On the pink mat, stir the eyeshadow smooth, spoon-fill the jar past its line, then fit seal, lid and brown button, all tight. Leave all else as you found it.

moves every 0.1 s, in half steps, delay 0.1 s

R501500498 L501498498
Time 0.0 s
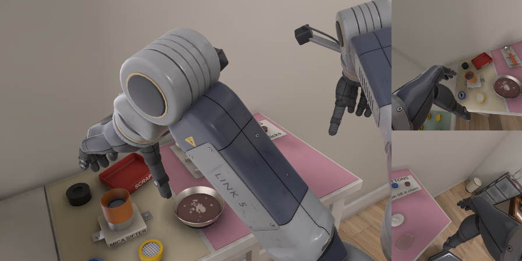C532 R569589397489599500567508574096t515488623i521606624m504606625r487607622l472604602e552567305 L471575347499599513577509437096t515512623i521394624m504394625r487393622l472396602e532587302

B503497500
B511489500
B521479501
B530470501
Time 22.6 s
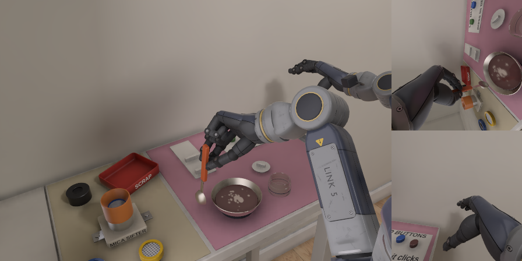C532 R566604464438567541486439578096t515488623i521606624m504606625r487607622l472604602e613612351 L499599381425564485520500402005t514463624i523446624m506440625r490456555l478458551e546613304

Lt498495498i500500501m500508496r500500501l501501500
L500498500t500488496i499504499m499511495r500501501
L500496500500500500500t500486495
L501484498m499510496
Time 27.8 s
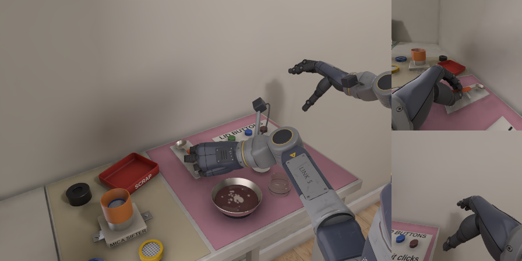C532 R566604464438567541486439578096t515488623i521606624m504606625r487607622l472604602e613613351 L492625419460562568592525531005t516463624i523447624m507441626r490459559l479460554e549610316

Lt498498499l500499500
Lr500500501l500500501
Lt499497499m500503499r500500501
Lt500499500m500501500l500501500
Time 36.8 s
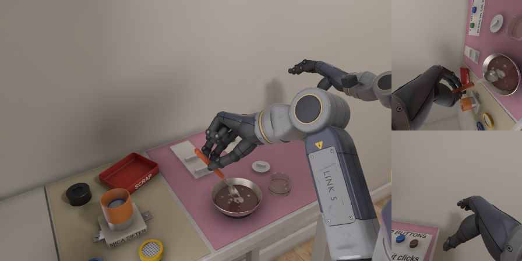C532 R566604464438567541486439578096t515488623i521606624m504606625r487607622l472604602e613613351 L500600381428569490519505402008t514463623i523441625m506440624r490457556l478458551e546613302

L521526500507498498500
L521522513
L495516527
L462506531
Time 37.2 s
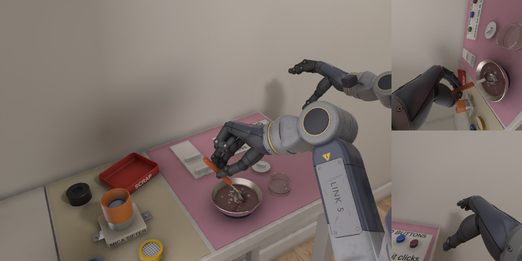C532 R566604464438567541486439578096t515488623i521606624m504606625r487607622l472604602e613613351 L501605385429570491520508402008t514463623i523441624m508440624r490457556l478458551e546614300

L453500496
L463500457
L503498444
L542498457
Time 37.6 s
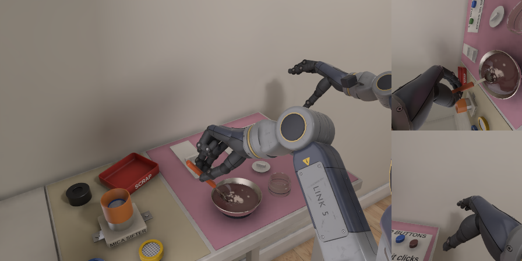C532 R566604464438567541486439578096t515488623i521606624m504606625r487607622l472604602e613613351 L496605378429570491520508402008t514463623i523441624m508440624r490457556l478458551e546614295

L552498501
L541500541
L499500552
L459498538
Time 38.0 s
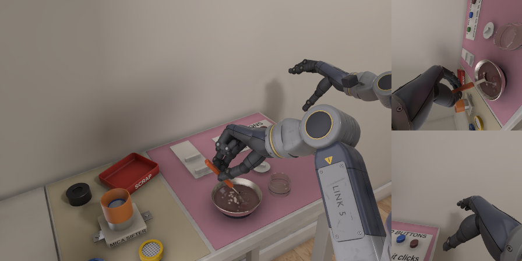C532 R566604464438567541486439578096t515488623i521606624m504606625r487607622l472604602e613613351 L503605384429570491520508402008t514463623i523441624m508440624r490457556l478458551e546614299

L449498495501500498500
L461498453
L502498443t505468484m497517491
L541498459
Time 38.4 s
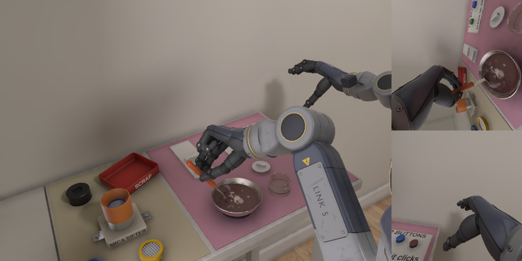C532 R566604463438567541486439578096t515488623i521606624m504606625r487607622l472604602e613613351 L498605377429570491520508402008t514463623i523441624m507440624r490457556l478458551e546614295

L554500502
L541500541
L499500552t506467483i498517493
L459500538
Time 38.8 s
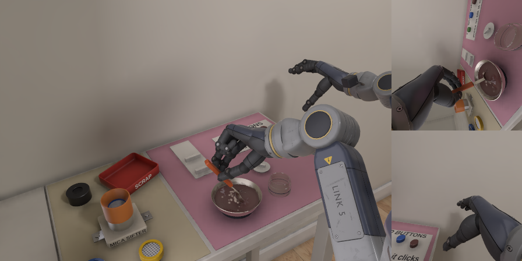C532 R566604464438567541486439578096t515488623i521606624m504606625r487607622l472604602e613613351 L503605384429570491520508402008t514463623i523441624m506440624r490457556l478458551e546614299

L447498494
L463498454
L503498444
L542498457
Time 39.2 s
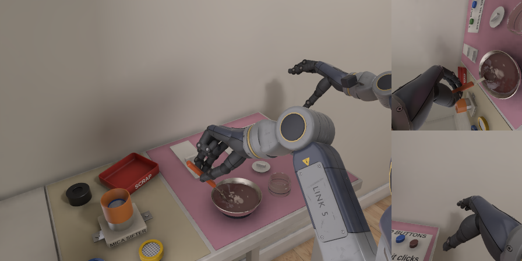C532 R566604464438567541486439578096t515488623i521606624m504606625r487607622l472604602e613613351 L497605378429570491520508402008t515463623i524441625m506440623r490457556l478458551e545614295

L552498501t505468484i497516493m499516492
L540500543
L498500554
L459500538
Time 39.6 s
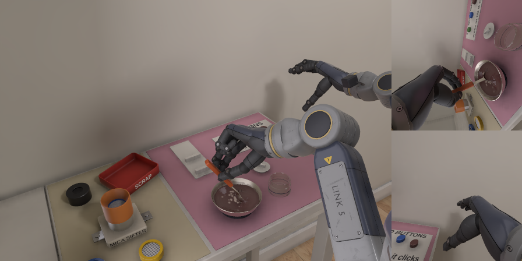C532 R566604464438567541486439578096t515488623i521606624m504606625r487607622l472604602e613613351 L503605384429570491520508402008t515463623i523441625m507440624r490457556l478458551e545614299

L447498494
L461498453
L505498443
L542498457
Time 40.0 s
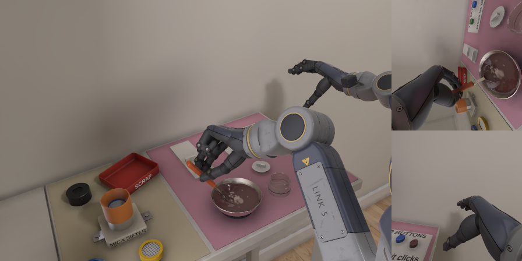C532 R566604464438567541486439578096t515488623i521606624m504606625r487607622l472604602e613613351 L497605378429570491520508402008t515463623i523440625m507440623r490457556l478458551e545614295

L554498502
L540500543
L498500554
L459500538e507496541
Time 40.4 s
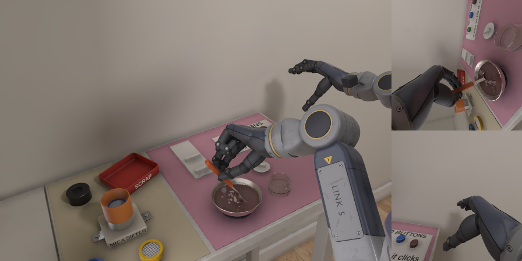C532 R566604464438567541486439578096t515488623i521606624m504606625r487607622l472604602e613613351 L502605385429570491521508402008t515463623i523441625m507440624r490457556l478458551e545614299

L448498492
L464498453
L502498443
L541498459
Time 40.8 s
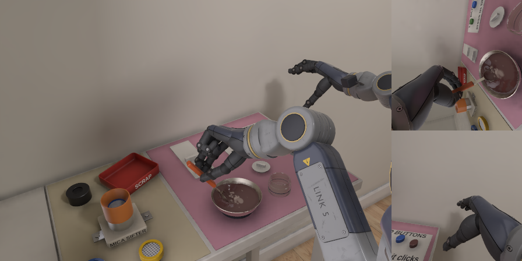C532 R566604464438567541486439578096t515488623i521606624m504606625r487607622l472604602e613613351 L497605378429570491520508402008t515463623i523440625m507440623r490457556l478458551e546614295

L554498502
L540500543
L498500554
L459500538
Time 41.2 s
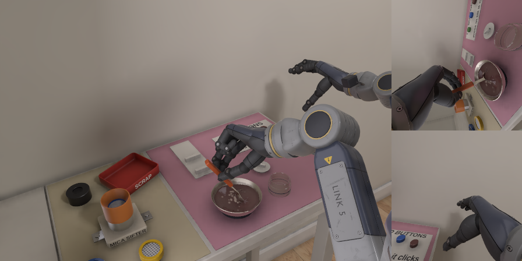C532 R566604464438567541486439578096t515488623i521606624m504606625r487607622l472604602e613613351 L503605384429570491520508402008t515463623i523441625m507440624r490457556l478458551e546614300

L448498492
L461498453
L503498444
L544498459
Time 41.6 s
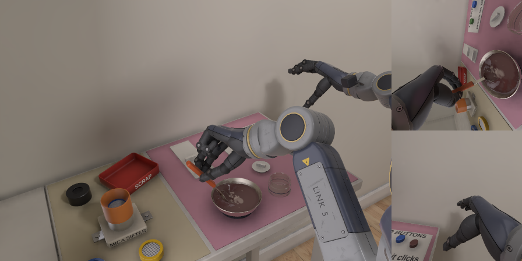C532 R566604463438567541486439578096t515488623i521606624m504606625r487607622l472604602e613613351 L496605378429570491520508402008t515463623i523440625m507440623r490457556l478458551e546614295

L554498502
L540500543
L499500552
L460500537t506469484m498517491
